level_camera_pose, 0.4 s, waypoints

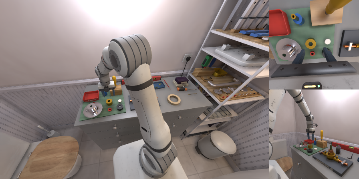R -203 543 488, 0 100 0, 98 0 21, 65. Base. Camera 664, 0 70 71, 100 0 0
R449636372500600500598500521065 B500500500

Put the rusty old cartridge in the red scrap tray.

R470625374500600500598500520065
